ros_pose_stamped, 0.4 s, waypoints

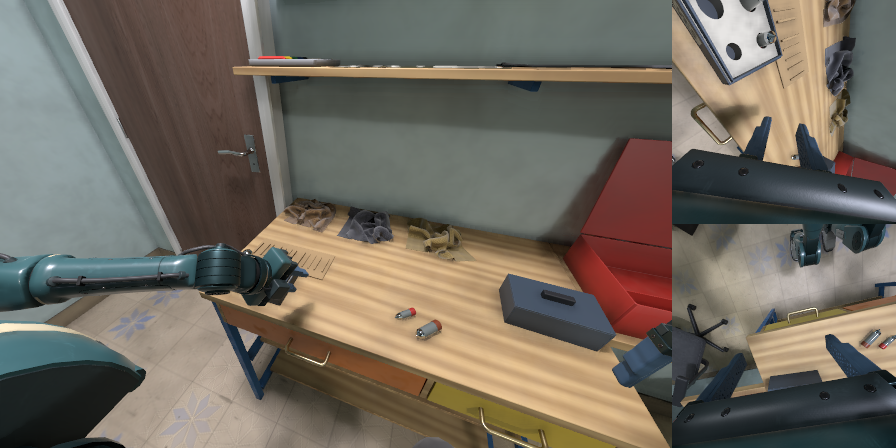R 362 -316 998, 0 0 -100, 0 100 0, 110. L 438 247 894, 67 -23 -71, 56 -47 68, 35. Base. Head 20 34. Camera 112 30 1312, 77 28 -56, 34 -94 0
right_pose: {position: {x: 0.3619, y: -0.3160, z: 0.9975}, orientation: {x: 0.000, y: 1.000, z: 0.000, w: 0.000}}
right_gripper: {position: 0.1100}
left_pose: {position: {x: 0.4381, y: 0.2467, z: 0.8937}, orientation: {x: 0.816, y: 0.435, z: 0.262, w: 0.278}}
left_gripper: {position: 0.0352}
base: {forward: 0.0000, left: 0.0000, turn_left: 0.000}
head: {pan: 0.351, tilt: 0.600}

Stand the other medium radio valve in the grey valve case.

right_pose: {position: {x: 0.3619, y: -0.3162, z: 0.9977}, orientation: {x: 0.000, y: 1.000, z: 0.000, w: 0.000}}
left_pose: {position: {x: 0.4444, y: 0.1651, z: 0.8870}, orientation: {x: 0.714, y: 0.586, z: 0.158, w: 0.349}}
base: {forward: -0.0002, left: 0.0001, turn_left: 0.000}
